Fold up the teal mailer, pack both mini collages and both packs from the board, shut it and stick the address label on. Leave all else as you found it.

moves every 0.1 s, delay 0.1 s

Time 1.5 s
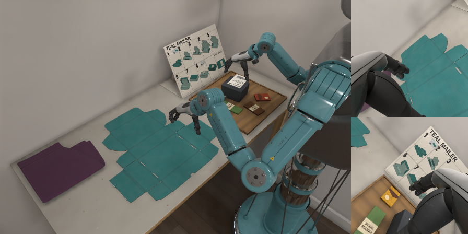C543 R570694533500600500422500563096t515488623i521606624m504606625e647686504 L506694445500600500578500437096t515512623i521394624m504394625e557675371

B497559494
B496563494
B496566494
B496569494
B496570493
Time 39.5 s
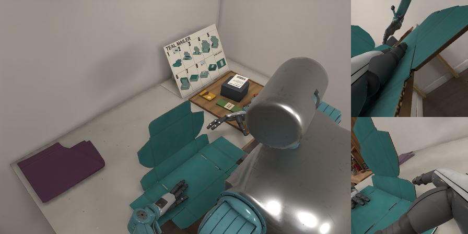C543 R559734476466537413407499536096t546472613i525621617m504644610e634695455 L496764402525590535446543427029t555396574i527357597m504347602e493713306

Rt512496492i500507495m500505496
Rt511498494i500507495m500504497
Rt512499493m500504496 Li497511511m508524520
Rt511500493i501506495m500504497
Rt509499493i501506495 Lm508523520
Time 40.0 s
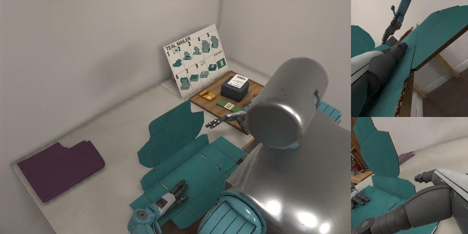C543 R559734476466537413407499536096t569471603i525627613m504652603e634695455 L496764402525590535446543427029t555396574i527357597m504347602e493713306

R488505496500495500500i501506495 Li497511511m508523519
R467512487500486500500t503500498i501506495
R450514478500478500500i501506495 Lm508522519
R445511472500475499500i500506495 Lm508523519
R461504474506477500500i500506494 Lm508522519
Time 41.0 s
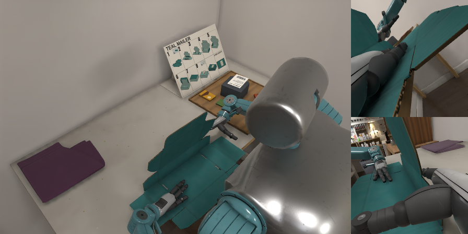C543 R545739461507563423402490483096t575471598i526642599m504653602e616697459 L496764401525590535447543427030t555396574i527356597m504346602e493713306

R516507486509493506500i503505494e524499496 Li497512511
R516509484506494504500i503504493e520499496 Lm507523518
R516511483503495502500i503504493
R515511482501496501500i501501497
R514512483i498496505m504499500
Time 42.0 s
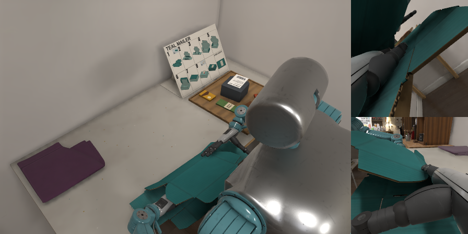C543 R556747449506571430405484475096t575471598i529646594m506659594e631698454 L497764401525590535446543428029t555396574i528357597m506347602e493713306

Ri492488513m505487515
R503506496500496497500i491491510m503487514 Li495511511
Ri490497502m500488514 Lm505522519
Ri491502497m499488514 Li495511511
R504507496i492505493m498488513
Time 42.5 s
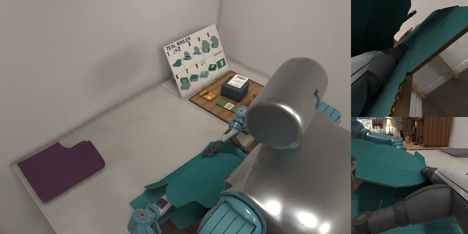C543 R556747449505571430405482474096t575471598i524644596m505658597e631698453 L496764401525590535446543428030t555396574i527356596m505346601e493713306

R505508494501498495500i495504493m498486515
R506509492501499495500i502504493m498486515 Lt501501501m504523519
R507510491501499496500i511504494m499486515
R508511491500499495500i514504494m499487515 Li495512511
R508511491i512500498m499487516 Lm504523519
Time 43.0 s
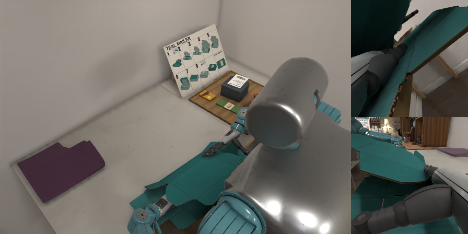C543 R557748447503571430404481478096t575471598i530651587m504661591e634698452 L496764401525590535446543428030t555396575i527356597m505346602e493713306

R507510492500498495500i500495507m500487516
R506510493i494493510m499487516
Rm499487516 Li495512511
Ri492493510
Ri489492510 Lm503523519
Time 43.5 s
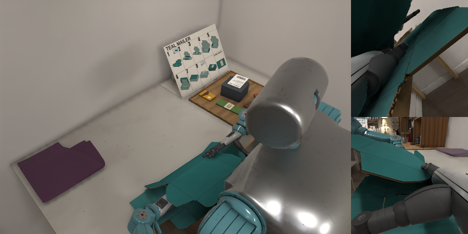C543 R558748446501571430404481479096t575471598i530647592m504662590e635698451 L497764401525590535445543428030t555396575i527357597m505347602e493713306

Ri487489512m501487516 Li494512512
Ri487490511m503487516 Lt501500500
Ri488490509m505488515
Ri489493507m507488515 Li495512511
Ri490497503m509489514 Lt501501500
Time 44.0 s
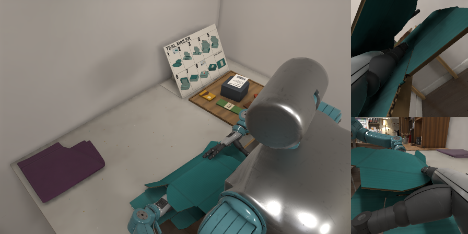C543 R558748446501571430404480478096t575471598i526644596m502660592e635698451 L497764401525590535445543428030t556396574i526357597m505347602e493713306

Ri492497503m511489514 Lt501500500
R504513496498498497500i493499500m510489514
R503518496494498503500i494503495m507488515
R502523495491497507500i496505493m502487516 Lt499500500
R501525495490497508500i497505493m494487516
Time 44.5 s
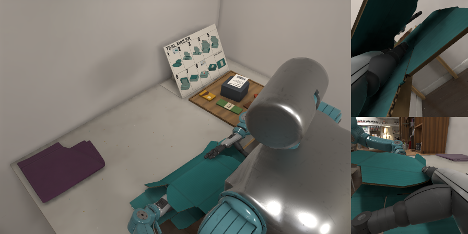C543 R558751445495566425407469479096t575471598i525648590m515660591e632702448 L497764401525590535445543428030t556396574i526357597m504347602e493713306

R500524495491498508500i499504493m486488516
R500522495492499506500i501501497m486488516 Li496511511
R500522496493500502500i502496505m486487516
R499502503499500500500 L499501502500500500500
hold
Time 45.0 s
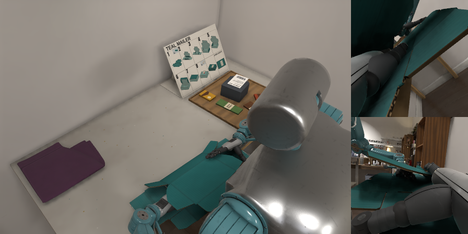C543 R557754445484565426414455478096t575471598i527648590m510660592e629705445 L497763401526589537446545429027t555396574i525359600m505350606e494713306

Li497509509
Li498507506m501519513
L499507498i499506505m500517512
L499513496492501504500i500504503m500515511
L499524491486501508500i500503502m500513510
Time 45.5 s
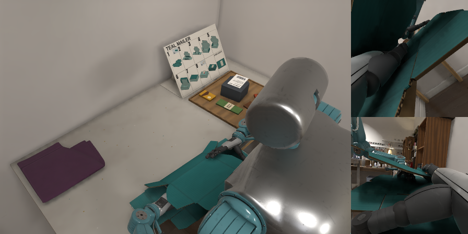C543 R556753445484562423415452479096t575471598i527647592m507657596e627705446 L497762402526589537446545429023t556396574i524363604m507354609e493713306

L499528489484501510500i500503502m500512510
R500505502499501496500 L500526491i501504504m499513511
L502523494489501506500i502507508
hold
Lt501501502i503510511
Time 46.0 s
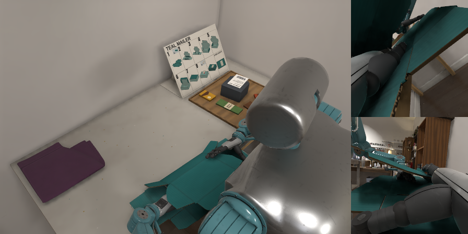C543 R556753444484561423415452479096t575471598i527647592m506657597e627705446 L496764400523592532445539427032t555395572i524353592m506343597e492712305

L502520496490501506500i503511512m499519518
Lt499501503i504512513m498519519
R501503502499500494500 Lt500502503
R500492504498500485500 Lt500502504i504513513m498520519
R499480506499500476500 Li504513514m497521520
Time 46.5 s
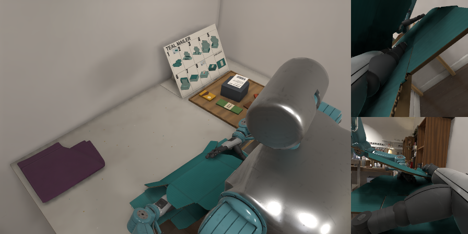C543 R557752445486561422413454479096t575471598i527647592m506657597e627705446 L496764400523592532445540426032t555395573i525353593m506343597e492712305

R498477508504501473500 Li504514514m497521520
R498480509509501475500 L502521495m497521520
R498483507512500476500 Lt501502503i505515515m496522521
R498483505512499477500 Lt501503503i505515515m496523521
R497486503512499479500 Lt502503503i505516515m496524522
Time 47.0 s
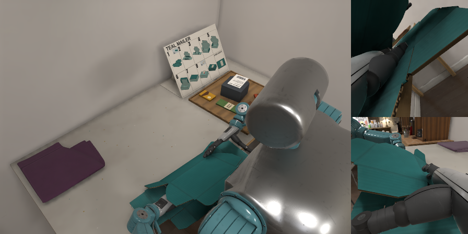C543 R557740448516572432403498476096t575471598i527647592m503653602e633694457 L496764401524592532445540427032t556396574i526355595m506344599e492712305

R498490501511500482500 Lt500502503i505516515m495525522
R501500498507500487500 Li505516515
R504509496503500492500 Li505516515
R506515495
R506518494 Li505517515m494525521
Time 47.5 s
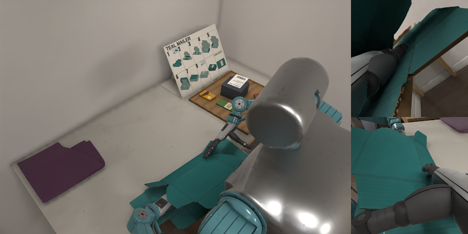C543 R558738447526576441404515477096t575471598i527647592m505656598e634690459 L496764401524591533445541427031t556397575i526356595m506345600e492712306

R505517494
R505515494 Lt500501502i506517515m494526521
Li506517515m494526521
Li506517515m493526521
Lt500501501m493526521
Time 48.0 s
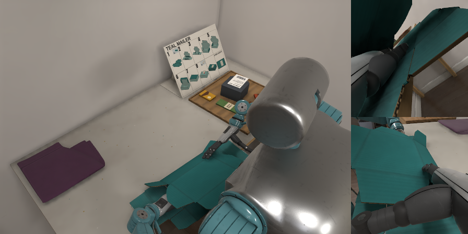C543 R558741446522577440403512479096t575471598i527647592m507660592e636691458 L496764401524591533445541427031t556397575i526356596m506346601e492712306

Lt500500501
hold
R501510498498497494500 Li507517516m493527521
R499511502495498499500 Lt501501500m492527521
R497511505492498503500 Lt500501500
R496510507490499505500 Lt501500500i507516515m492527522
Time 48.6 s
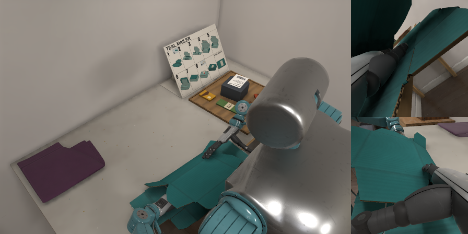C543 R558742447518576437402505478096t575471598i527647592m507658595e635693456 L496764401524591533445541427031t555397575i526356596m505346601e492712305

R495508508491499507500 Lt499500500i507516514
R495507509492500507500 Lt500500501m492528522
R494504510494501505500 Lt500500501i508516515
R492500512496502501500 Li508517515
R490497513498502498500
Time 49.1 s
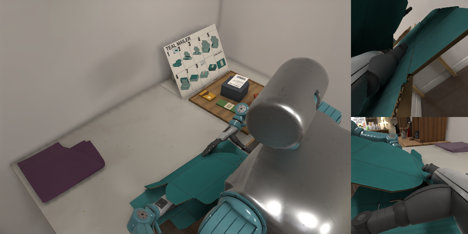C543 R555744451506568427403487479096t575471598i527647592m501651604e630697455 L496764401524591533445541427031t556396575i526356596m505346601e492712305

R490496514498503497500 Lt501500500i508518515m491529522
R490496513497504497500 Li508517515
R489496512495504496500 Lt501501500i508518515m491529522
R489497510494504496500 Lt501501500m491529522
R490498510494504496500 Lt499500500i508518515
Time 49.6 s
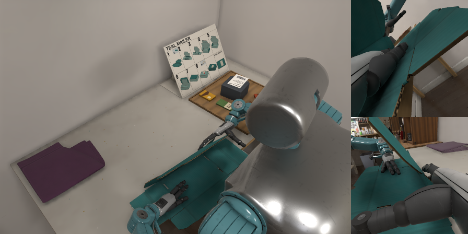C543 R551741456505564424402490485096t575471598i527647592m499648607e625697457 L496764401524591534445541427030t556396574i526356597m505346601e492712305

R491500509493505496500
R491500507492505496500
R492501506492505496500
R492502505493505497500 Li509518515
R493502505493504497500 Lm490529522
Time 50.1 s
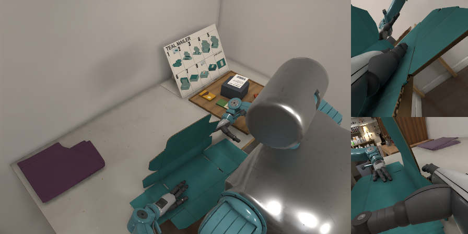C543 R546740460502553415400496495096t575471598i527647592m499648607e618698458 L496764401524591534445541427030t555396574i526356597m505346602e492712305

R493502505493504497500
R493503504492504497500 Lm490530522
R494503504492504497500
R495503503493503498500
hold
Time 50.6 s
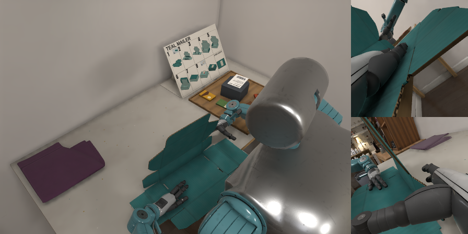C543 R543740461498540409400501503096t575471598i527647592m499648607e612699458 L496764401524591534445541427030t555396574i526357597m505346602e492712305

R498501501499501500500
hold
hold
R515494508502507501500e528495500 Lm490530522
R531488515503513501500 Li510518515
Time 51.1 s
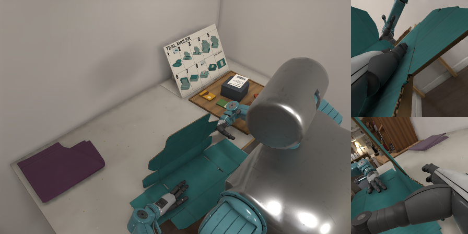C543 R542740462496539408400500505096t575471598i527647592m499648607e616699457 L496764401524591534445541427030t555396574i526357597m505346602e492712305

R541486518503516501500
R540489517503516502500
R541492514505511501500 Lm490530522
R542496510508504499500
R538501505514490497500
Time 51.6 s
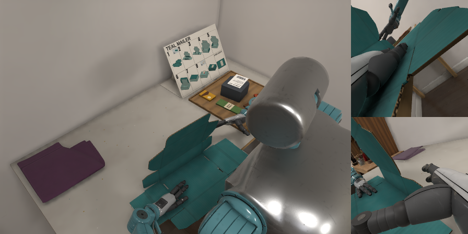C543 R563734469474547415404497528096t575471598i527647592m499648607e643691453 L496764401524591534445541428030t555396574i527357597m505347602e492712306

R531504499519477496500
R523506494521471495500
R518509488520472495500
R510518478514480496500 Lm489530522
R502527471507490498500e505503495
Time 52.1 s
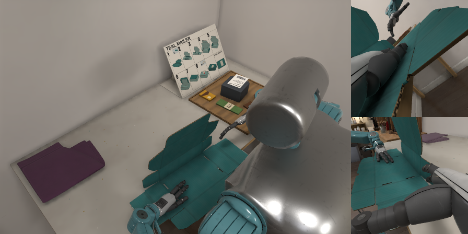C543 R578738467508573432401501489096t575471598i527647592m499648607e645684457 L496764401524591534445541428030t555396574i527357597m505347602e492712306

R498530477502496499500
R498526490501499500500
R498523498
R499521500
R498517501499499498500
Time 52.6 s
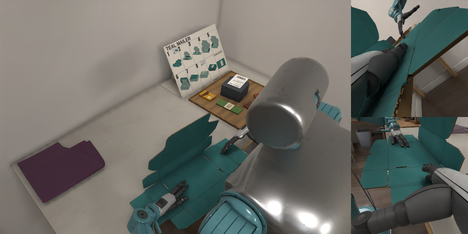C543 R578750459511576436401500484096t575471598i527647592m507652603e644689454 L496764401524591534445541428030t555396574i527357597m504347602e492712306

R496511503499498496500 L502524493487500507500
R493508506500497494500 L503524493487498507500
R490507510500496493500 L504523492487497507500
R489507513500495493500 L504523492487497507500m490530523
R488506514500496493500 L504524492487497506500
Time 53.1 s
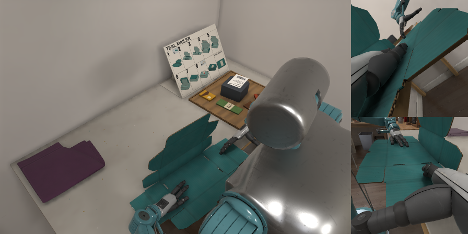C543 R576752462511576436402497479096t575471598i527647592m514651603e637692456 L497764400522591534448541425030t555396574i527357597m504347602e493712303

R490506512501498493500 L503524493488498506500m491530523
R493506509501499494500 L502523493488499507500i509518516
L502523494t499499500
L502523494487500506500m491530522
Lt501500500i509517515
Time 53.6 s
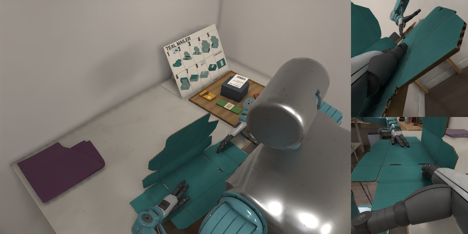C543 R573752466515576437404497473096t575471598i528646592m516650604e632693457 L498764400521591536451541423030t555396574i527356597m504346602e495713302

hold
Lm491530522
R498506504 L501522494t499500500
R497508505 L501519494t499500500i508516514
R496509506 L502517493
R495508507 L503516493t501500500i508516514
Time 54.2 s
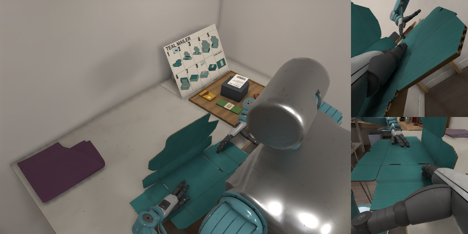C543 R572753466515576437404496472096t575471598i529646592m518650604e631694458 L498763399521592535451540423029t555396574i528357598m502347603e494712301

R495507507 L503516492i507516513m493529521
R494507508 L503517491i506517513
R495507508 Lm495528520
R496507507 L502519491t501500500i507515511m496527519
Li506515511m497526519
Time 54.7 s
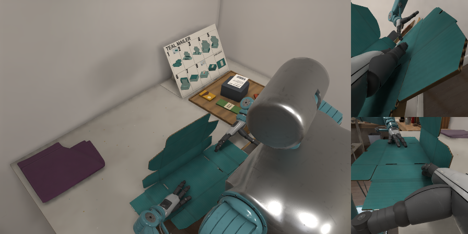C543 R571753468515576437404496472096t575471598i529647592m518650603e627694459 L499762399520592533451539422027t556396574i528359599m500349604e495712300

Lt499500500
Li506515512m498525519
R498506504
Li505514512m499524519
R499504503 Lm499524519
R503493496 Lm500524519
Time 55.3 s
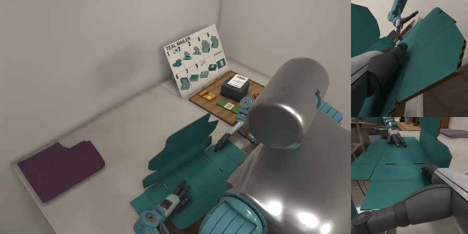C543 R570753469515576437404496472096t575471598i529647592m518650603e627694459 L499762399519592533451538421028t555396574i528358598m499348603e495712300

R509480490501503492500 Li505514512m500524519
R518469491503500490500 Lm501524519
R527464493505497489500 Li504514512m501524519
R535472486506497490500 Li504513512m502523519
R539484476505499491500e543454499 Li503513512m502523519
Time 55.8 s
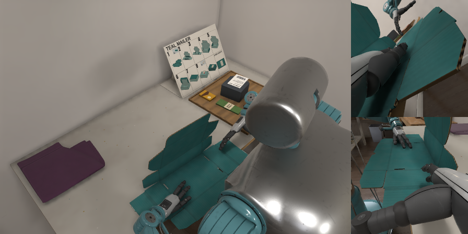C543 R579740465526578442405509470096t575471598i527647592m499648607e645682459 L499763399520592533451538421029t555396574i528358598m501347603e495712299

R539491470504500493500 Li503513512m503523519
R536493470504500494500e526431508 Li502512511m503523519
R531502473503500494500e509433514 Li502511511m504523519
R527512477502500495500e496452513
R519524485502500497500e502496499 Lm504523519
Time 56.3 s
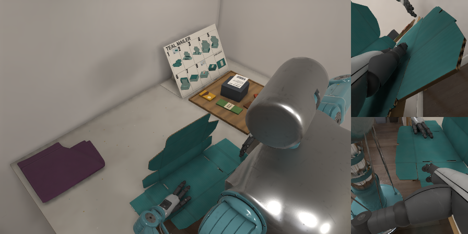C543 R598738450536578449407523471096t575471598i527647592m499648607e655652463 L499763399520592533452538421030t555396574i529357597m502347602e495712299

R510532492501500499500 Li501511511m504523519
R501527500 Li501510510m505523519
R494513507 Li500511511
R490503511
R489500512 Lm506524519
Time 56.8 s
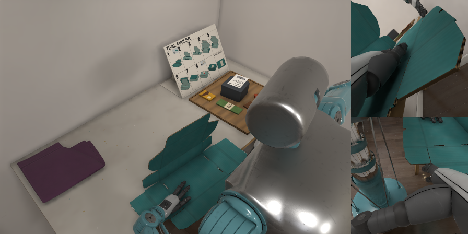C543 R601749448537578450408525471096t575471598i527647592m500647608e657666458 L499763399520592533452538421030t555396574i529357597m502346602e495712300

R488500514 Li499512511
R488500514
R490500512 Li499511510m507524519
R491500509
R493500506 Li499510510m509523519
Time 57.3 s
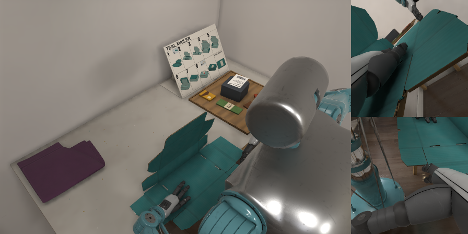C543 R597749454537578450408525471096t575471598i527647592m501645610e654672458 L498763399519592533452538421029t555396574i528357597m501347602e495712299

hold
Li499510510m510523519
hold
Lm511524519
Li498510510
Re501509495 Lm512524520
Re502516489
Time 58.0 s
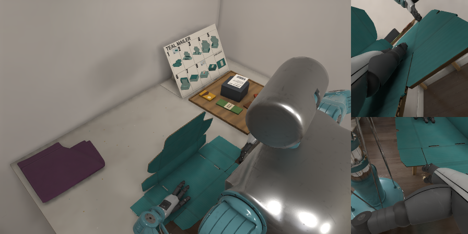C543 R596749455537578450408525471096t575471598i527647592m502645610e654674457 L498763399519592533453538421030t555396574i528357597m502347602e495712299

R498500502e501519487
Re500519486 Li498511510m513524520
R506489500e508508487 L502518494
R516473497e519485491 L500519495i497511510m513525520
R514463491500502505500e527474488 L498521496
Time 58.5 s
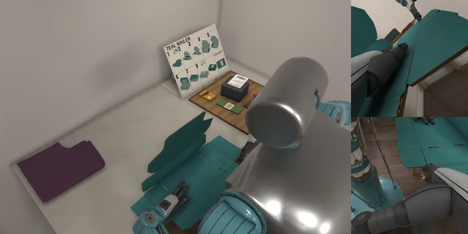C543 R597746455537578450407525471096t575471598i527647592m499647608e655680451 L498763399520592533453538421030t555396574i529356596m504346601e495712299

R502461486500503514500 L497523496m511525520
R488471480500505523500 L498523496i494512512m510526521
R480483475501507530500 L499521495t499500500i493512512
R476492473501508534500 Li493512512m508527522
R474494472501508536500 Lt499500501i492512513m507528522
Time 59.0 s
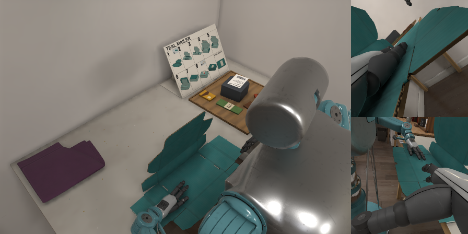C543 R592731443496587450403485481096t575471598i527647592m499648607e668681429 L496764400521592534452540422031t555396574i531355594m508345600e494712301

R474496472502508536500 Lm506528523
R474497472502509536500 Li491513513m506529523
R473497472501509535500 Lt499500501i490514514m505529523
R473498471501508535500 Lm505530523
R473499471502507535500 Li489515514m505530523
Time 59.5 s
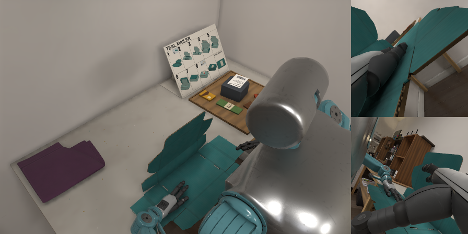C543 R576728429437566459430429492096t575471598i527647592m499648607e660698397 L497764400521592534451540423031t555396574i529355595m506345600e494712301

R472499471502508536500e470519464 Li489515514m505530523
R471499472502508536500e476514479 Lt500501501m505530524
R471500472502508535500e475515488 Li490515514m505530524
R479500481501506524500e479512492 Lt501501501i490516514m505530524
R490500492501502511500 Lm504531524
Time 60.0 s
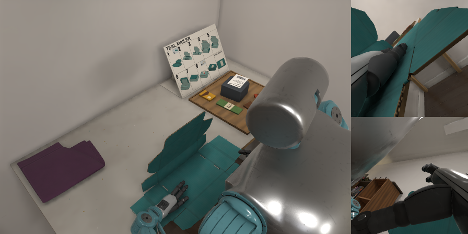C543 R561726415406519472481402495096t575471598i527647592m499648607e646706385 L497764400521591535451540423031t555396575i527356596m506346601e494712301

Li491516514
R499501501500500499500 Lt499500500i491516514
R499501501 Lt500499500
Li492516514m504531524
Rt478504514i497486516m505465517
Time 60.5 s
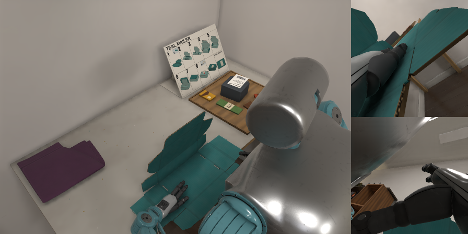C543 R561726415406517472483402495096t575471598i527647592m499648607e645706385 L497764400521591535451541423030t555396575i526356596m505346601e494712301

Rt444515524i494463530m505467516 Lt501501500i492516515m504532524
Rt449516521i495467526m504469512 Li493516515
Rm501486503
Rt487506503i499492504m500492502 Lt500499500
Ri500493503 Lt501500500i493516514
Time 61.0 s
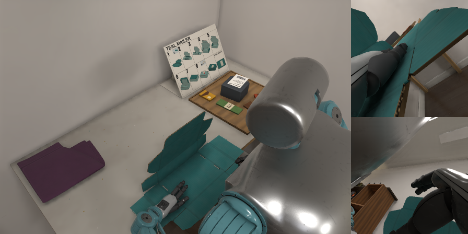C543 R561726415406518472483402495096t518487623i521611622m504607625e645706385 L497764400521591535451541423030t555396574i526356596m505346601e494712301

Ri500495502
hold
Li494516514
R499507501
R499525501
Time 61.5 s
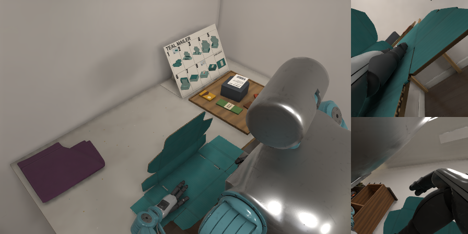C543 R561727415406518472483402495096t515488623i521606624m504606625e645707385 L497764400521591535451541423030t555396574i526356596m505346601e494712301

R497538502500499500500 Li494517515
R491535503
R484524503
R477511504
R476502504
